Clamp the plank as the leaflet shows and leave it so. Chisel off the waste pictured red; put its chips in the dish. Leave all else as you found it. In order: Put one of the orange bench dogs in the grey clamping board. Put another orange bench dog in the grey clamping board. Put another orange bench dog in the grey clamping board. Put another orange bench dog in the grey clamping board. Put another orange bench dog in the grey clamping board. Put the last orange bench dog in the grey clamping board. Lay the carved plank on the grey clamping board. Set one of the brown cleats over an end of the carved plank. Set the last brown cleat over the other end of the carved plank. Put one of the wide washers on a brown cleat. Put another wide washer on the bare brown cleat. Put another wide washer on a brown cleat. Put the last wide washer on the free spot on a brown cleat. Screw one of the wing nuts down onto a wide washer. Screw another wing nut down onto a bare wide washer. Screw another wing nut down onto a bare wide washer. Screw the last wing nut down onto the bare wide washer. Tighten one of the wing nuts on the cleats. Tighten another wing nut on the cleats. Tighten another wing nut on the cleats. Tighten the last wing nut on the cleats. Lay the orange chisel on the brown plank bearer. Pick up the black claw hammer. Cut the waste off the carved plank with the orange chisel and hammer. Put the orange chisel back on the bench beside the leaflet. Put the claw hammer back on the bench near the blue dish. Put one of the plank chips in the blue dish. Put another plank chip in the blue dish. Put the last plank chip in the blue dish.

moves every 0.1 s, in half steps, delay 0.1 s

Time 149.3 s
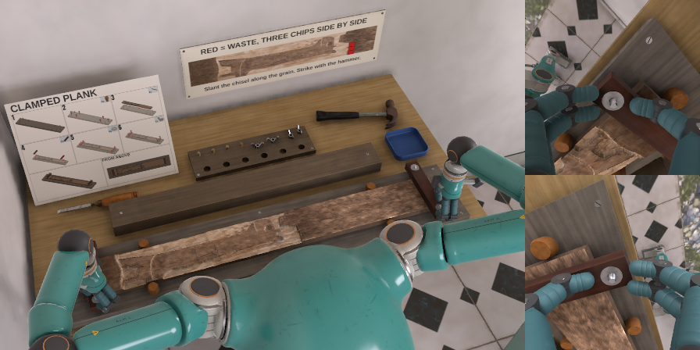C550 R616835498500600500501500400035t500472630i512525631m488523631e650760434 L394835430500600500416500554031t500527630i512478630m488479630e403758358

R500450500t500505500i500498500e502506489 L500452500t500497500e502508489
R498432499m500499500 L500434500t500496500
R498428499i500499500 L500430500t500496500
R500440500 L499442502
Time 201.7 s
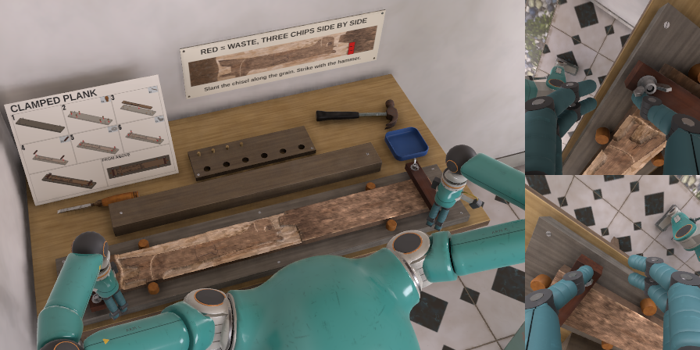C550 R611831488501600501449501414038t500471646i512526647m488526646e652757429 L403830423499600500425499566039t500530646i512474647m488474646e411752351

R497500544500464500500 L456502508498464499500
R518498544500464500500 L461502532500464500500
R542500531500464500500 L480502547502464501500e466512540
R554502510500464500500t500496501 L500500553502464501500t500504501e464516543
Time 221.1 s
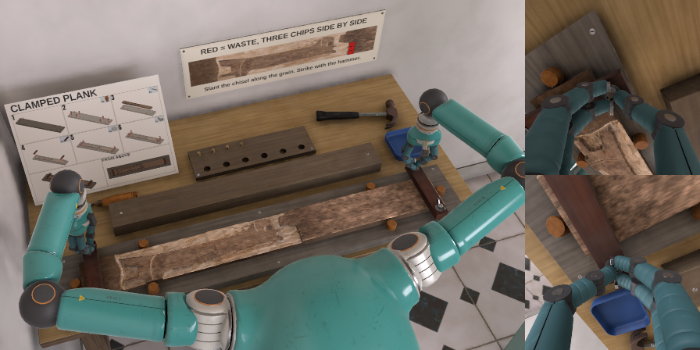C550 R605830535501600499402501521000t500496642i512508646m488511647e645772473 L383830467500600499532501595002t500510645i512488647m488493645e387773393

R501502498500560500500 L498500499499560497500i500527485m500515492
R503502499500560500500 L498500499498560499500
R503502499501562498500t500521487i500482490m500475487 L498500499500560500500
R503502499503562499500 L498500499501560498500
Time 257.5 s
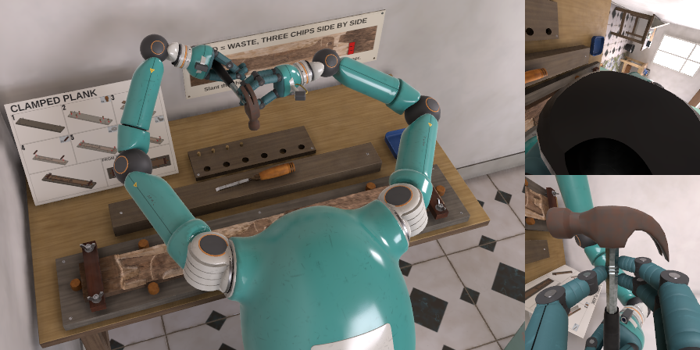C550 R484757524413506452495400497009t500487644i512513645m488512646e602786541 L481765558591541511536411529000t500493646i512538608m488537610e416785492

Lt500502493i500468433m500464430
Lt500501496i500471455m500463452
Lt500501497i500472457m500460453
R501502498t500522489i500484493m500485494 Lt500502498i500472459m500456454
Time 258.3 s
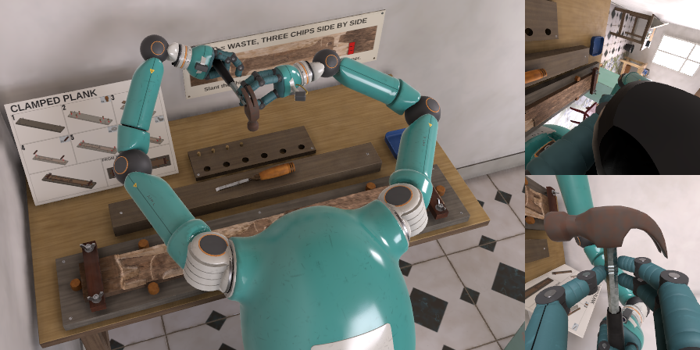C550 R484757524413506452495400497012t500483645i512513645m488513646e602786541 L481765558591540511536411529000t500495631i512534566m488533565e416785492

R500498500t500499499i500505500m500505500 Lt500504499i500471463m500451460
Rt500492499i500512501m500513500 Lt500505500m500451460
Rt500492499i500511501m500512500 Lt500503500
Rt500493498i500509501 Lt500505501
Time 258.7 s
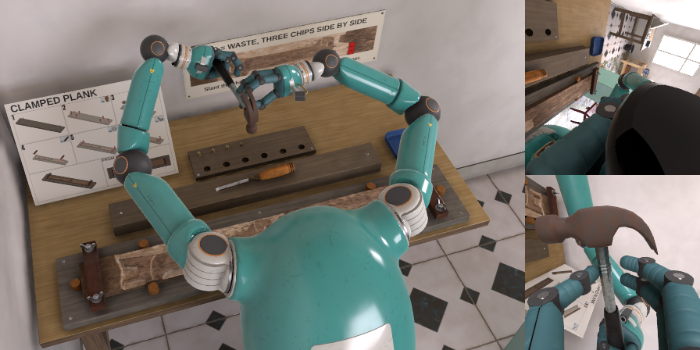C550 R484757524413506452495400497031t500473646i512521646m488521646e602786541 L481765558591540511536411528000t500496628i512534564m488533564e416785492

Rt500497499m500505501 Lt500503502i500472463m500452460
Rt500500499 Lt500501502i500473462m500453459
Lt500500503
Rt500503500i500501500 Lt500499503i500474462m500454458
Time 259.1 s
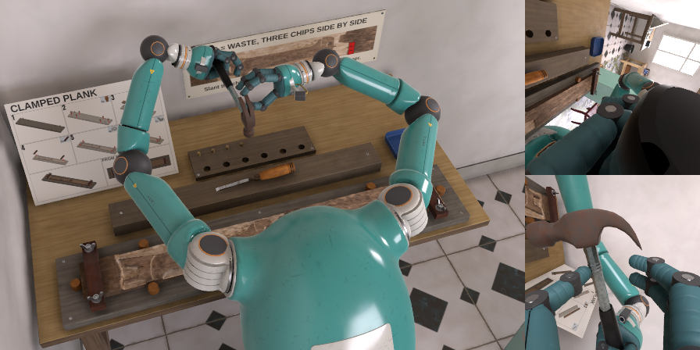C550 R484757524413506452495400497044t500467645i512527646m488528647e602786541 L481765558591540512536411527000t500497629i512534564m488533564e415786492

Li500474461
Rt500504500 Lt500499502i500475461
Rt500504500 Lm500455457
Li500475461
Rt500503500 Lt500498501
Rt500503500 L500498500496500499500
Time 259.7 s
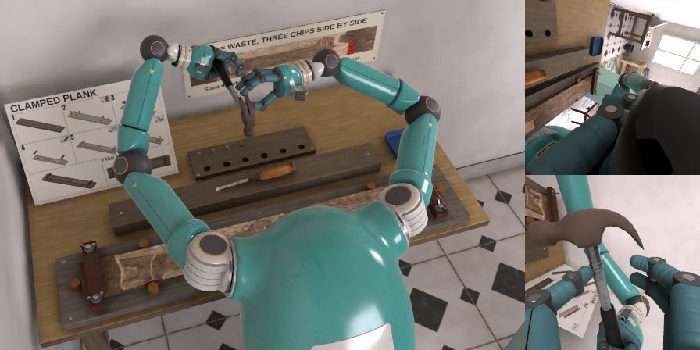C550 R484757524413506452495400497041t500470645i512527646m488528647e602786541 L481765558591540511536411527000t500498634i512534563m488533563e416785492

Lt500498501i500476460m500454457
Lt500498501
Lt500499502
Lt500498501
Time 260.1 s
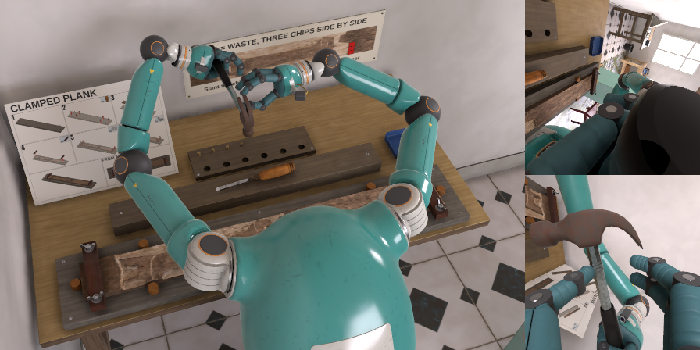C550 R484757524413506452495400497040t500471645i512527646m488528647e602786541 L481765558591540511536411527000t500501638i512534563m488533563e416786492

Lt500498501
Rt500502501
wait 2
Rt500501500
hold
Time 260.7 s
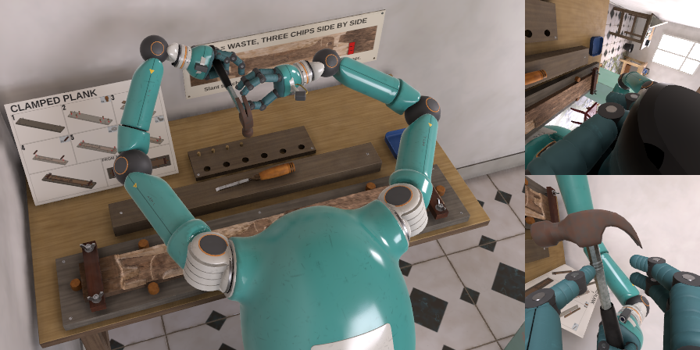C550 R484757524413506452495400497040t500471646i512527646m488528647e602786541 L481765558591540511536411527000t500502639i512534563m488533563e416786492

hold
Rt500500499
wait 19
Rt500499499i500502500m500502499
R513498506t500498499
R529498515m500502500e512520496
R545498523t500499500i500501500e519534494 L501498498m500458454
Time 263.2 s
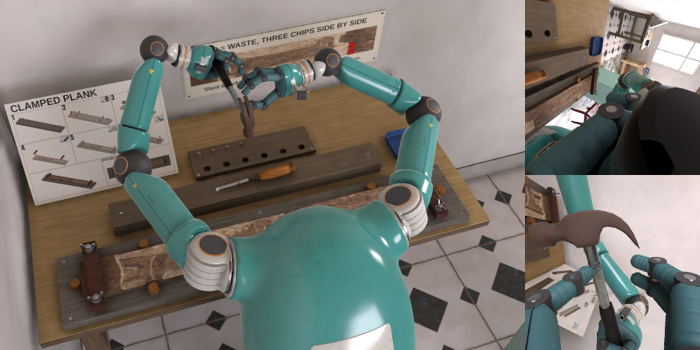C550 R487757525413506452495400497043t500469645i512529646m488529646e603788540 L481765558591540512536411527000t500502639i512534563m488533563e416786492

R551498528e516538494 Lm500456457
R544498525t500500501e513534495
R532500517499498497500e501528498 L497498498
R520512509505490489500e478514507 L482498490493490500500m500455456
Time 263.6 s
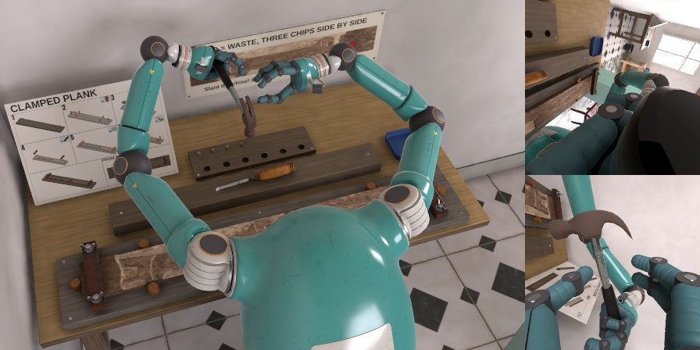C550 R497756531413506452495400497044t500469645i512529646m488530647e606795539 L481765558591540512536411527000t500502639i512534563m488533563e415785492

R511530505512478479500 L462502481493478500500m500454457
R503546502523464470500 L440504471493466500500m500458454
R503556502531456461500 L427504462490458500500m500456457
R504564501538450458500 L415506457490452500500m500454457
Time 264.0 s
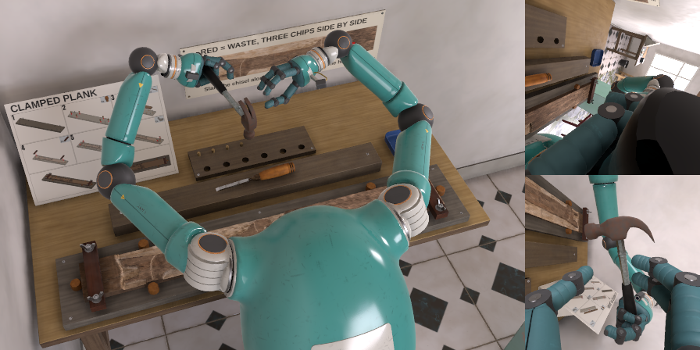C550 R499766532430532436477405478044t500469646i512529646m488530647e594791543 L469766553586541532529411537000t500502639i512534563m488533563e402788478

R507566500543450462500e421446509 L415506457491452499500
R507568500547450467500e430444503 L415508457489450498500m500456457
R507568500549450470500e432454500 L417508455491450496500m500455457
R508568498551450474500e447456496 L415508457491450496500m500458454e466460373
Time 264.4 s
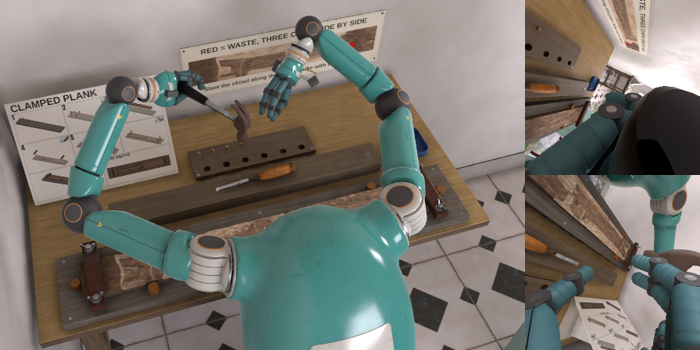C550 R501782532468568434472427438044t500469646i512529646m488530647e578780544 L450768545568542560512413547000t500502639i512534563m488533563e388786452

R507564497554452481500e472442491 L417504458492450494500m500456457e481442368
R509564497555452487500e492432487 L420504458492452494500m500454457e498424368
R509566497552454492500e503436485 L425508461492454494500e522402372
R510566500551454496500e508456488 L424506463492454494500m500456457e547380377
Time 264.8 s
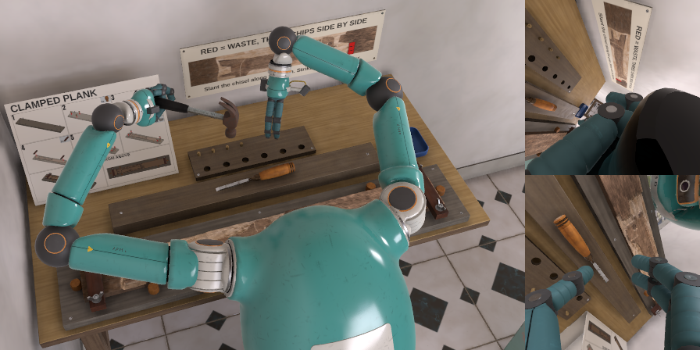C550 R503797532497592460494460409044t500469646i512529646m488530647e575767542 L432770537543543579493414551000t500502639i512534563m488533563e388769422

R511568498553452500500e512484496 L419506459493452493500m500454457e564386391
R509572497550454505500e518504502 L419504459496450492500m500456457e568408411
R508572496543462508500 L424502463496452492500m500454457
R506564499527476506500 L437502472496462492500m500456457
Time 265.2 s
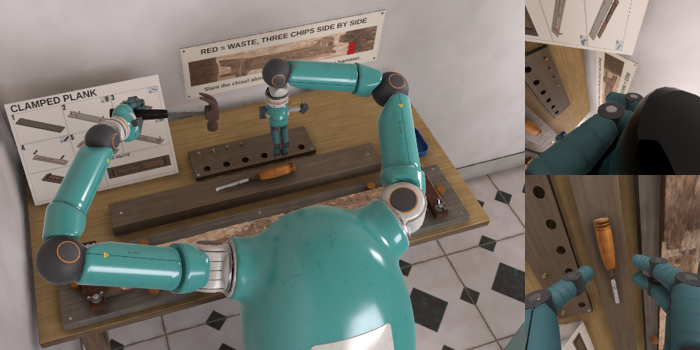C550 R505813532501600496526496404044t500469646i512529646m488530647e578767542 L414772529514544589472416546000t500502639i512534563m488533563e402748402

R503554499 L453502480496472495500m500455457
R500534500 L475502488499484494500m500457456
R500514500 L492498494499494494500m500455456
Lm500458454
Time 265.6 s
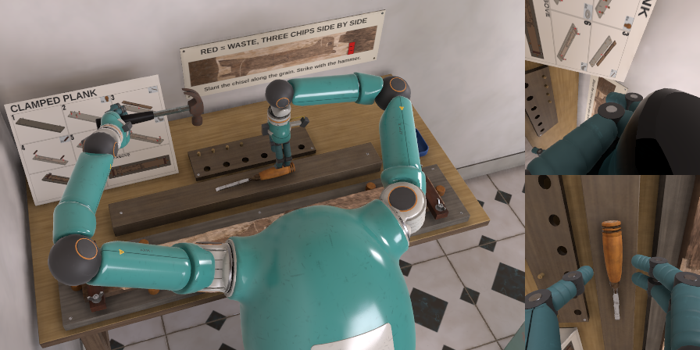C550 R506821532500600500530500405044t500469646i512529646m488530647e579771542 L408773526503545589466417543000t500502639i512534563m488533563e409742399

Lm500456457
Lm500454457
Lm500456457
Lm500454457
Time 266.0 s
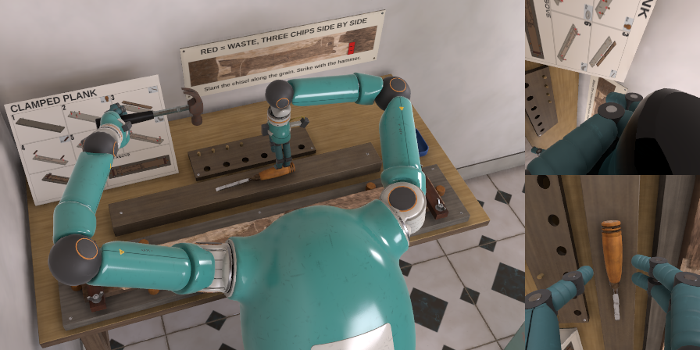C550 R506821532500600500530500405044t500469646i512529646m488530647e579771542 L408773526503545589466417543000t500502639i512534563m488533563e409741399

L500496500m500456457
Lm500455457
Lm500457456
Lm500455456
Lm500458454
R501504498 Lm500456457
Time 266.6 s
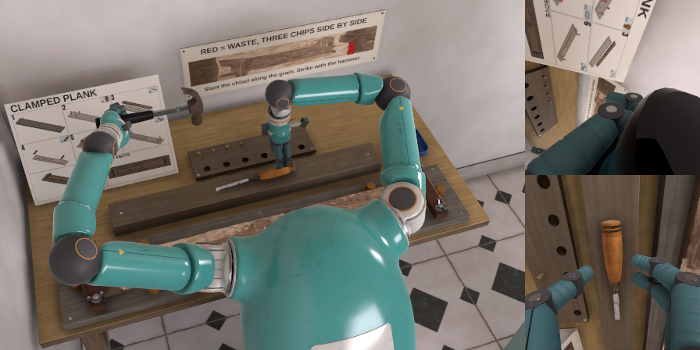C550 R506821532500600500530500405044t500469646i512529646m488530647e579771542 L407772526503545589466417543000t500502639i512534563m488533563e408742399

R501522498500498500500 Lm500454457
R503542499 Lm500456457
R502550501500498500500 Lm500454457
R502550501e501518503 Lm500456457
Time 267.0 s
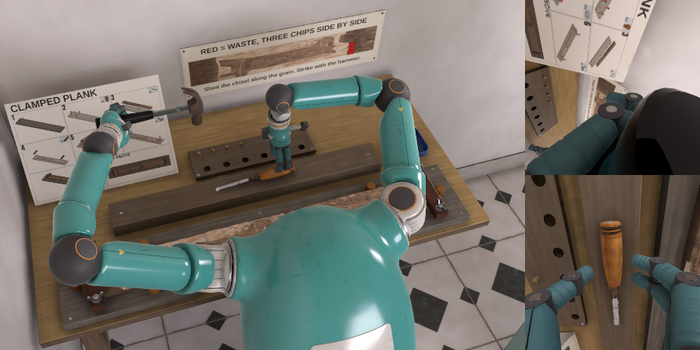C550 R506827532500600500531500405044t500469646i512529646m488530647e580775543 L407772526503545589466417543000t500502639i512534563m488533563e408742399

R500542500502498501500 Lm500454457
R501534498 Lm500456457
R501518498500500500500 Lm500454457
Lm500456457
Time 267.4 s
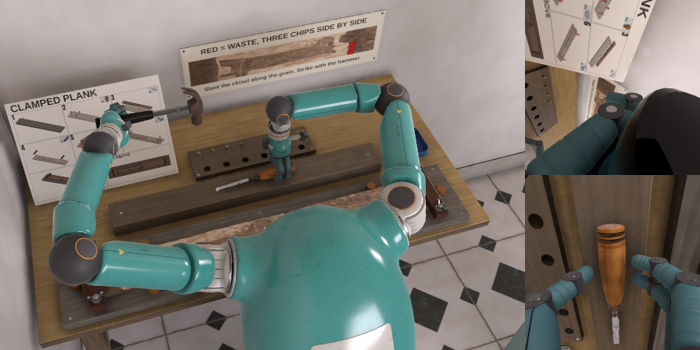C550 R506835532500600500532500405044t500469646i512529646m488530647e580778544 L407772526503545589466417543000t500502639i512534563m488533563e408741399

Lm500454457
Lm500456457
Rt500501500m500499500 Lm500454457
Rt500508498i500495499m500494498 Lm500456457
Rt500502500i500499500m500498500 Lm500454457
Rt500510498i500493499m500492499 Lm500456457
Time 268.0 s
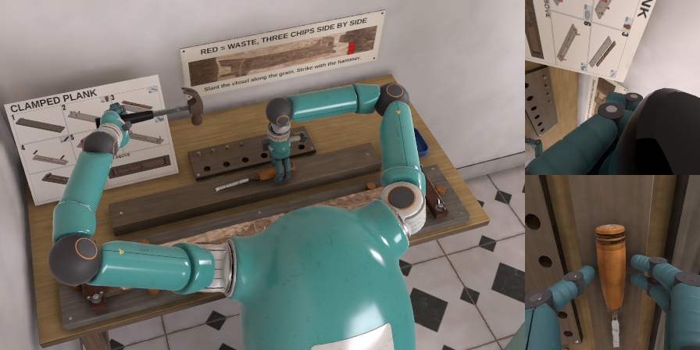C550 R506835532500600500532500405037t500473645i512527646m488527646e580778544 L407772526503545589466417543000t500502639i512534563m488533563e408741399

Rt500503501i500497501m500497501 Lm500454457
Rt500504501i500496501m500496501 Lm500456457
Rt500503501i500497501m500496501 Lm500454457
R500500500t500504500i500495500m500495500 Lm500456457
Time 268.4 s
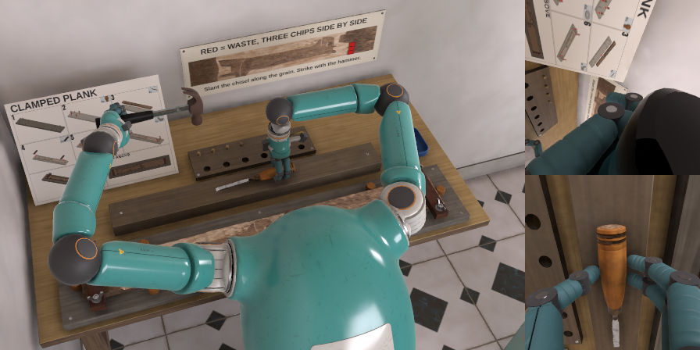C550 R506835532500600500532500405029t500477646i512524647m488523647e580778544 L407772526503545589466417543000t500502639i512534563m488533563e408741399

Rt500500499i500494500m500499500 Lm500454457
Rt500510497i500493498m500492498 Lm500456457
R500500500t500521491i500485494m500484494 Lm500454457
Rt500531485i500478491m500476490 Lm500456457
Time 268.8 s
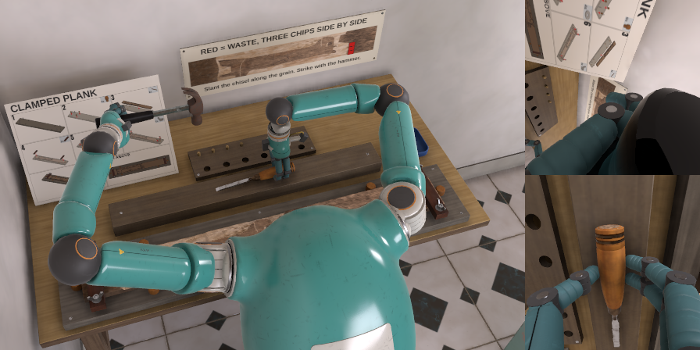C550 R506835532500600500532500405025t500479645i512521647m488521647e580778544 L407772526503545589466417543000t500502639i512534563m488533563e408741399

Rt500530485i500478491 Lm500454457
Ri500477490m500476490 Lm500456457
Lm500454457
Lm500456457
Lm500454457
R500492500 Lm500456457
R500468500 Lm500454457
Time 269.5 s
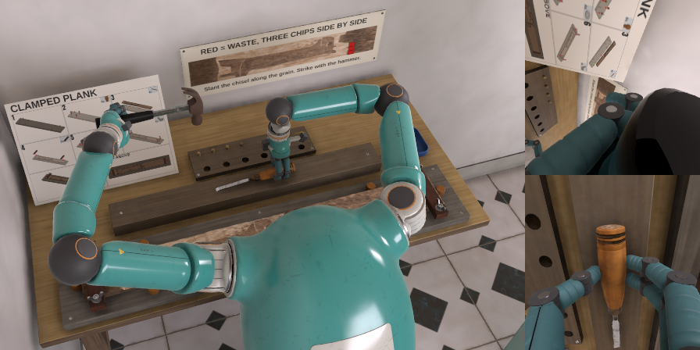C550 R506835532500600500532500405024t500480645i512521646m488521647e580777544 L407772526503545589466417543000t500502639i512534563m488533563e408741399

R500442500 Lm500456457
R501418498 Lm500454457
R501410498 Lm500456457
R499424497 Lm500454457
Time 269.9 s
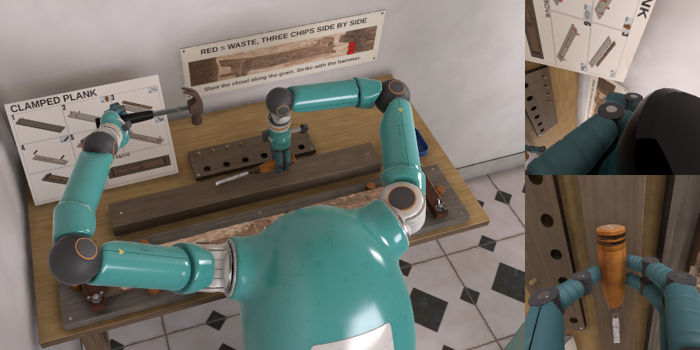C550 R506822532500600500532500405024t500480645i512521646m488521647e580770542 L407772526503545589466417543000t500502639i512534563m488533563e408741399

R499448497 Lm500456457
R500476500e501484496 Lm500454457
Re504492498 Lm500456457
Lm500454457
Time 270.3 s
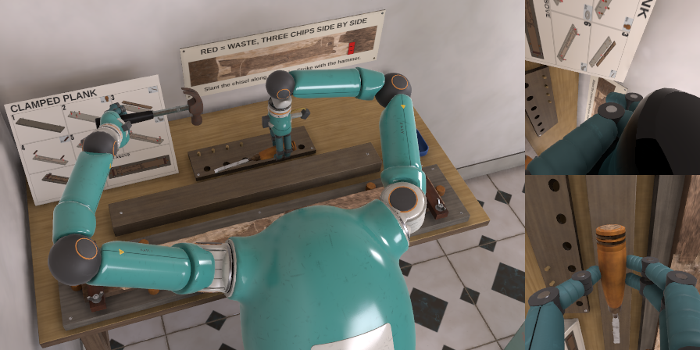C550 R506813532500600500532500405024t500480645i512521646m488521647e579766541 L407773526503545589466417543000t500502639i512534563m488533563e408742399

Lm500456457
Lm500454457
Lm500456457
Lm500454457
R500502500499500502500 Lm500456457
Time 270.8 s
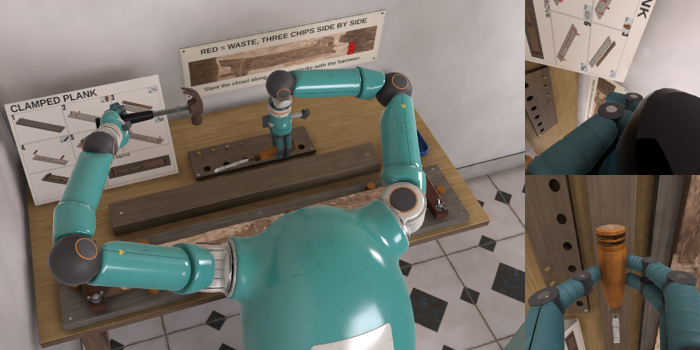C550 R506813532500600500532500405024t500480645i512521646m488521647e579766541 L407772526503545589466417543000t500502639i512534563m488533563e408742399

Lm500454457
Lm500456457
Lm500458454
Lm500455456
Lm500458454 B496500504
Lm500456457 B488500512
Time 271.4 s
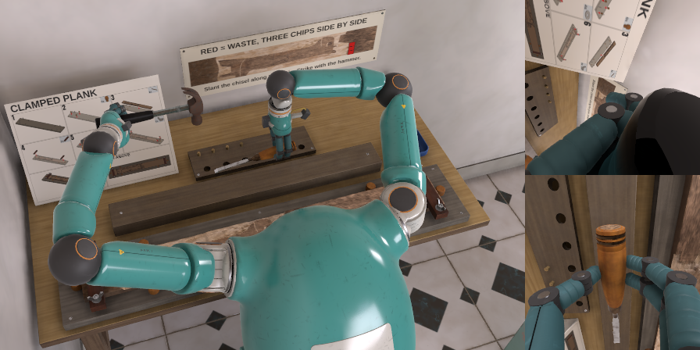C550 R506813532499600500532500405024t500480645i512521646m488521647e579767541 L407773526503545589466417543000t500502639i512534563m488533563e409742398

Lm500454457 B477500524
Lm500456457 B465500535
Lm500454457 B455499544
R502496494 Lm500456457 B447498553
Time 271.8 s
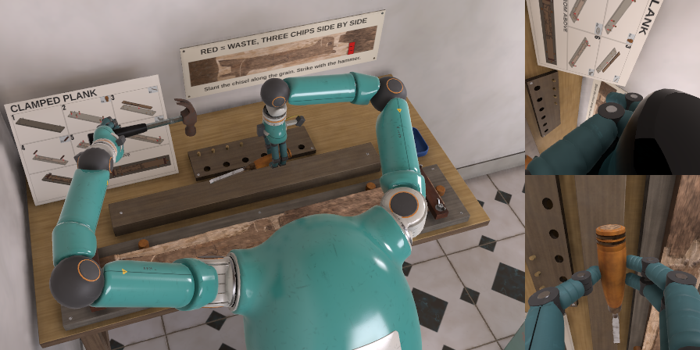C550 R500813519499600499539500408024t500480645i512521646m488521647e572767533 L403773505495545589462417540000t500502639i512534563m488533563e416742374

Lm500458454 B441498560
Lm500455456 B438497564
Lm500457456 B434497567
Lm500455456 B434497568
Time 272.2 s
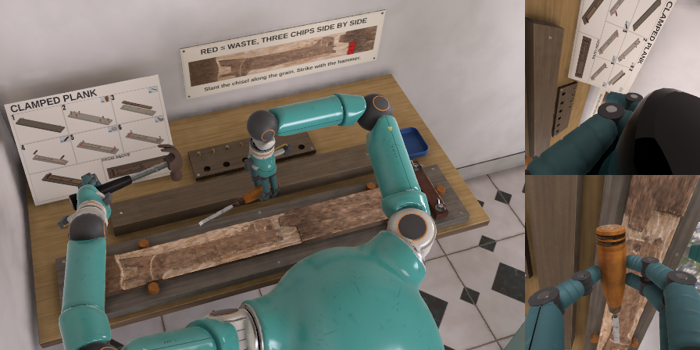C550 R493813488500600499556500417024t500480645i512521646m488521647e560767514 L399773456479545587455417533000t500502639i512534563m488533563e438742328

Lm500457456 B436497565
Lm500455457 B438497564
L503498502m500456457 B443498558
Lm500454457 B450498551
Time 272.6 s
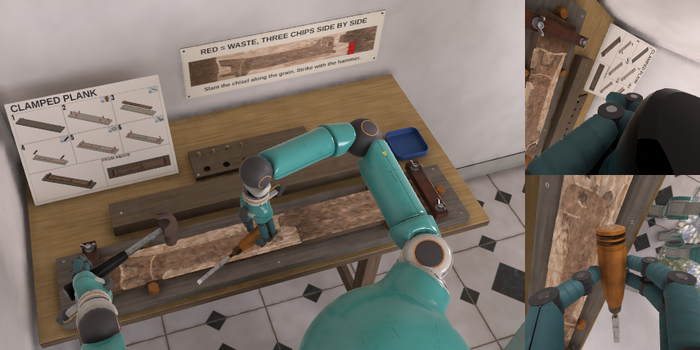C550 R492813454500600500571500429024t500480645i512521646m488521647e552767493 L406772404463545581450416523000t500502639i512534563m488533563e467742287

Lm500456457 B458499543
Lm500454457 B468499533
Lm500456457 B479500522
Lm500458455 B490500510
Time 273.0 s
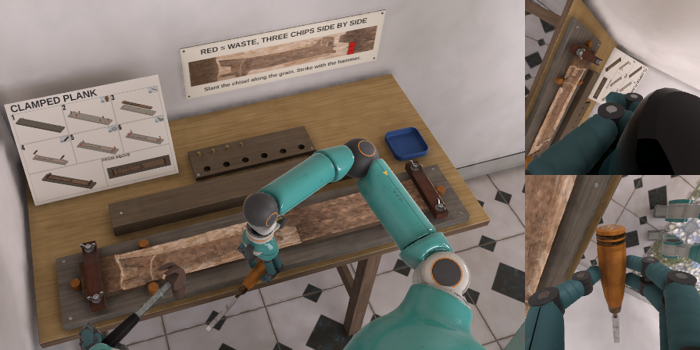C550 R494813433499600500579500438024t500480645i512521646m488521647e550767481 L416772374453545576448416517000t500502639i512534563m488533563e487742268

Lm500455456
Lm500457456
Lm500455457
Lm500456457
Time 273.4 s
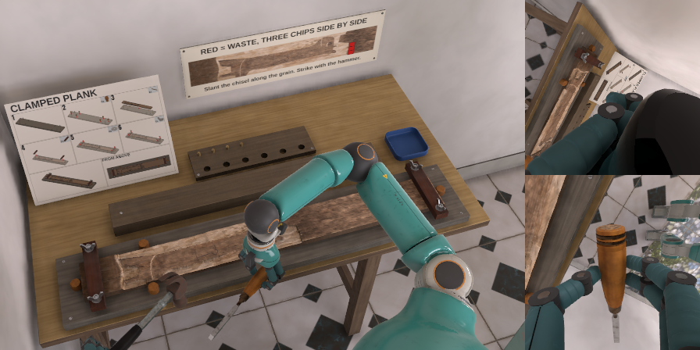C550 R494813432500600499579500439024t500480645i512521646m488521647e550767481 L416773372452545575447417517000t500502639i512534563m488533563e488742268

Lm500454457
Lm500456457
Lm500454457
Lm500456457
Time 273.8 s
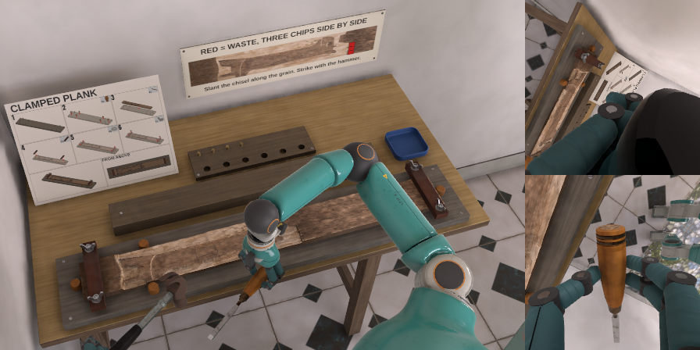C550 R494813432500600499579500439024t500480645i512521646m488521647e550767481 L416772372452545575447417517000t500502639i512534563m488533563e488742267

Lm500458455
L500500500500500500500m500455456
Lm500457456e495508497
Lm500455457e485524487
L503496499m500456457e476534481
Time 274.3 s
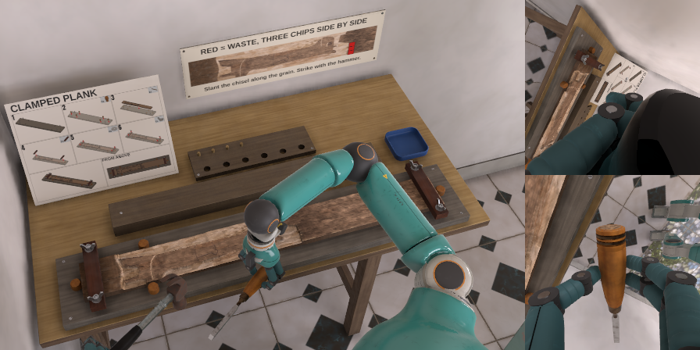C550 R494813432500600499579500439024t500480645i512521646m488521647e550767481 L416773372451545575449416518000t500502639i512534563m488533563e487743267

Lm500454457e476538481
Lm500456457e474538485
Lm500454457e473540486
Lm500456457e476538489
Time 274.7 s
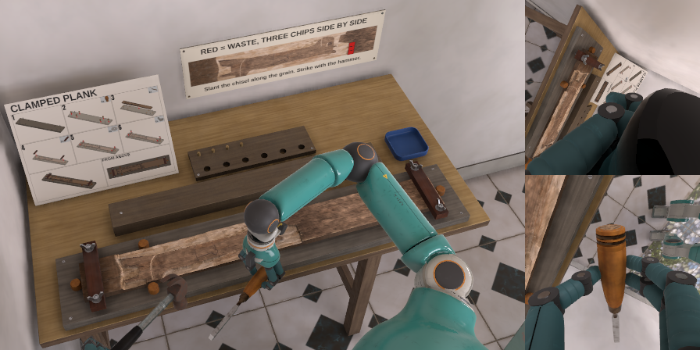C550 R494813432499600499579500439024t500480645i512521646m488521647e550767481 L416773372452545575449416518000t500502639i512534563m488533563e482750263

Lm500458455e477536491
L500496500m500455456e478534493
Lm500457456e480530494
Lm500455457e482528495
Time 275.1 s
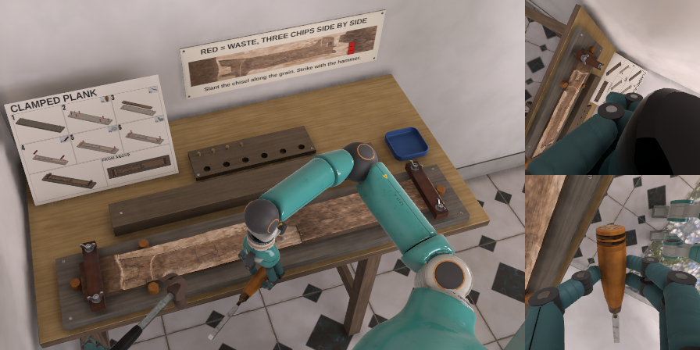C550 R494813432500600499579500439024t500480645i512521646m488521647e550767481 L416773372452545575449416518000t500502639i512534563m488533563e478757262

Lm500456457e483526496
Lm500455457e485526497
Lm500456457e487524498
Lm500454457e488520499
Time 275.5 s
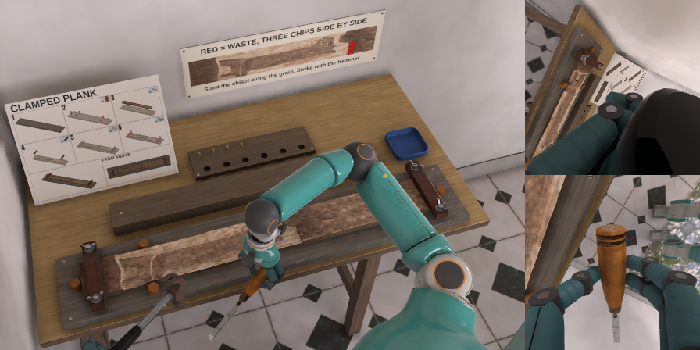C550 R494813432500600499579500439024t500480645i512521646m488521647e550767481 L416773372452546575449416518000t500502639i512534563m488533563e474763261

Lm500456457e488520499
R502498501500502500500 L503498502m500458455
R503496507504516498500 L510496510503498495500m500455456e489508505
R504492515507534493500 L519496518502496494500m500457456e487502508
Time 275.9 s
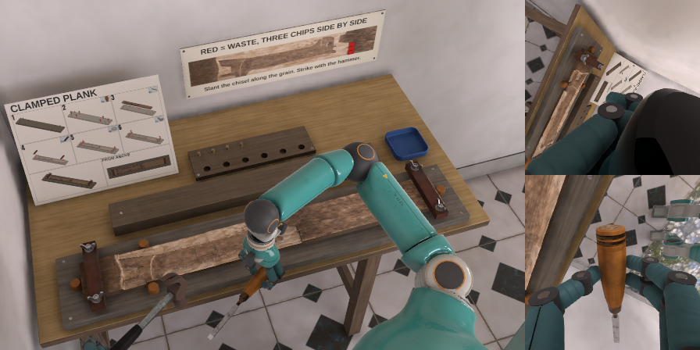C550 R494813432500600501576500435024t500480645i512521646m488521647e550766481 L417773373451546574448416518000t500502639i512534563m488533563e472765262

R506486523511552488500 L529494525503494492500m500455457e481502514
R508484527510564485500e497468486 L535496531503492492500m500456457
R509482530510570482500e501458484 L542494538503490492500m500455457
R508482534509572480500e502456482 L546494543502488489500m500456457
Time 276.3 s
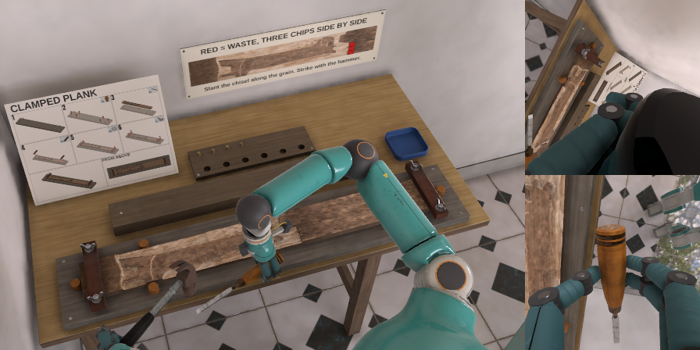C550 R496810438514599505541499409024t500480645i512521646m488520647e549760478 L424772379448547572446417515000t500502639i512534563m488533563e467765266

R508484534506570480500e501464484 L548492547504488491500m500455457
R508484534502570479500e503482492 L549494545504488491500m500456457
R510484536500572478500e504492498 L547494544502488489500m500458455
R510484536497572479500t500528487 L547494544503490488500m500455456
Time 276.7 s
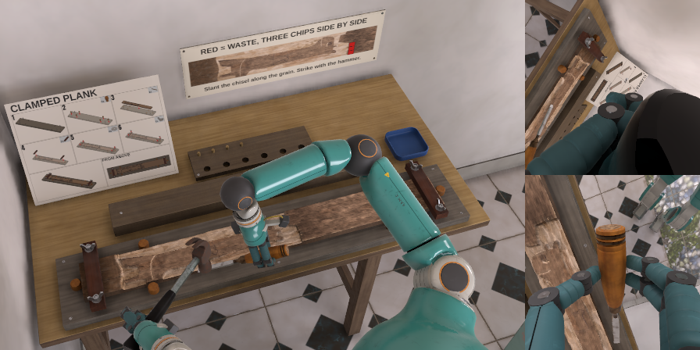C550 R498806446531595496488500401024t500480645i512521646m488520647e550755476 L434772389444550567441420510000t500502639i512534563m488533563e456764279

R510484538495572479500 L548494547505490489500m500457456
R510486538491570482500 L548494547504488491500m500455457
R511486537488570482500e525510520 L548494547504488491500m500456457
R511486537487570484500e531506521 L547492544504488491500m500455457
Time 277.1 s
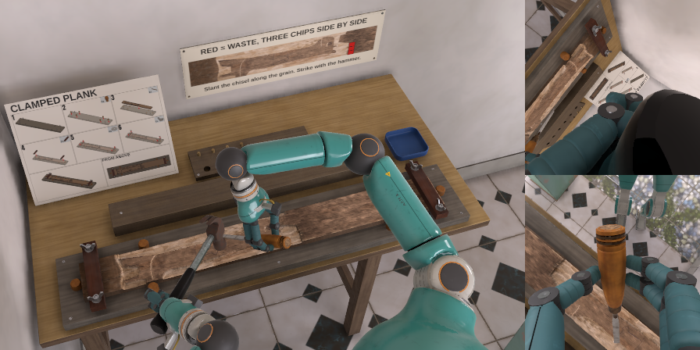C550 R500803453537589471439500421024t500480645i512521646m488520647e553757479 L444771399442552562436423505000t500502639i512534563m488533563e447761298

R513484538483572486500e540508527 L547492544506488492500m500456457
R514484536481572489500e552516533 L549494545506488492500m500455457
R516486537480570491500 L547496544504490491500m500456457e500472582
R516486537480570494500 L547494544504490491500m500458455e508468578
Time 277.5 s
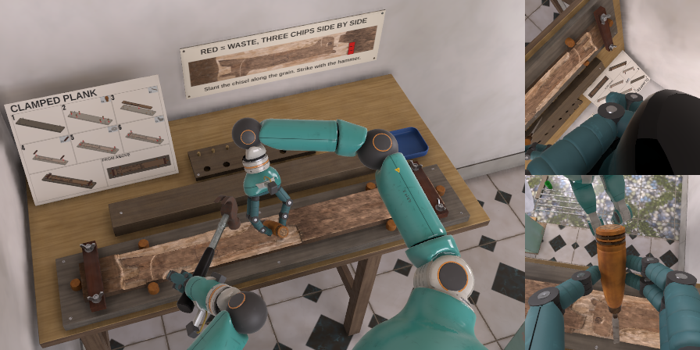C550 R503800461522579443407499464024t500480645i512521646m488520647e564760485 L454771409439554557433425499000t500502639i512534563m488533563e445755318

R515486535479572495500 L549492545507488490500m500455456e511472583
R515486535477570499500 L549494545507488490500m500457456e515476581
R517484536479570503500 L547492544506490492500m500455457
R518486534479572505500 L547494544506490492500m500457457
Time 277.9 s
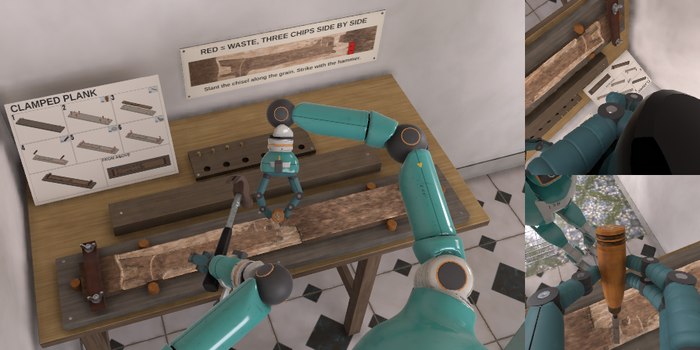C550 R505796468488569428401500517024t500480645i512521646m488520647e585762491 L465770419436556553430429493000t500502639i512534563m488533563e449749336

R517484531479572510500 L549494545506490492500m500455457e534468564
R517486531480570511500 L549494545506488492500m500456457e539462556
R517484531481572514500 L547494544507488493500m500455457e538472557
R517484531482572516500 L544494542507490493500m500456457
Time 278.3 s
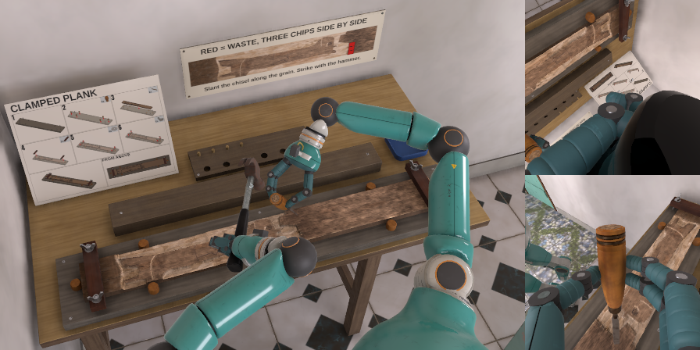C550 R507793475445556437424500565024t500480645i512521646m488520647e611765490 L475769429434558548429432486000t500502639i512534563m488533563e457743351

R514486529486568517500 L539494536507492493500m500458455
R514488526489564517500 L533496530507492493500m500455456
R510490521493552514500 L526496522506494495500m500457456
R507490514497538512500 L518494517m500455457
